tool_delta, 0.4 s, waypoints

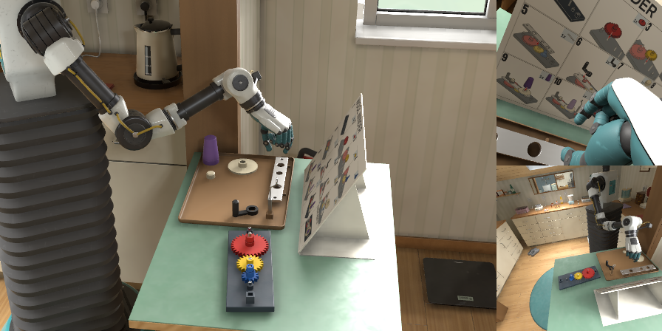R 81 979 1790, 2 100 4, 95 -1 -32, 18, tips 15 24 125, 15 70 126, 6 43 74, -10 40 66, -22 39 59. Base. Camera 1130, 0 50 87, 100 0 0

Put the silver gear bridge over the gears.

R553491568501496479501t500500500i500500500m500500500r500500499l500500500 B501500500
